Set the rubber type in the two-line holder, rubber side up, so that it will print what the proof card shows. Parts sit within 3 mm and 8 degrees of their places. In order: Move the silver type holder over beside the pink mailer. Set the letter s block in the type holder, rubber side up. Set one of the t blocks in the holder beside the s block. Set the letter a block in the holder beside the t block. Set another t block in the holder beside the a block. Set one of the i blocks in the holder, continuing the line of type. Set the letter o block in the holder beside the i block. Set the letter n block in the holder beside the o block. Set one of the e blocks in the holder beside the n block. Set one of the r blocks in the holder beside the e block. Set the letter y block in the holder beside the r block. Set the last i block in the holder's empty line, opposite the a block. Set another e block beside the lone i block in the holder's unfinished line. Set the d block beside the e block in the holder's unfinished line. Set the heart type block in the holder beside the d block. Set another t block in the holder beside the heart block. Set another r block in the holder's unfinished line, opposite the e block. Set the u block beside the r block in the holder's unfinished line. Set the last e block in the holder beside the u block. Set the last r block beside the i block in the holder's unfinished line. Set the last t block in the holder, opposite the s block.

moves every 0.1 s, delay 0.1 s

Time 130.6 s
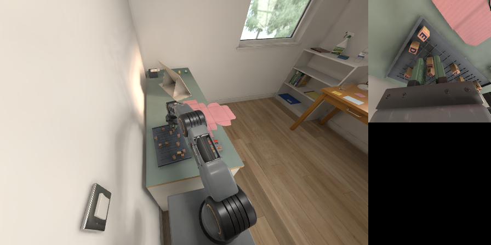C546 R480675406500600500592500462021e509591335 E489546

hold
R499503500
R499508500
R499510500
R499510500
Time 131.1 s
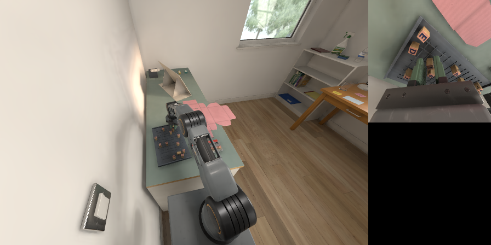C546 R480677406500600500592500462021e509592335 E489546

R500507500500500500488
R500503500
hold
R500500500
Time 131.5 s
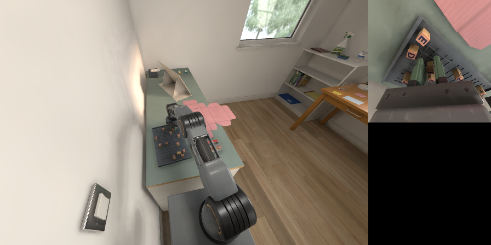C546 R479680406500600500592500462021e508593336 E489546

hold
hold
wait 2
R500497500
R500491500
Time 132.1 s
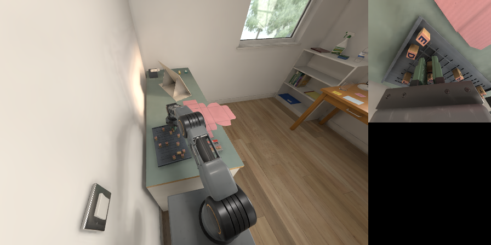C546 R479680406500600500592500462014e508593336 E489546

R500484500
R500477500
R503479498500501500500
R509486496500503500500
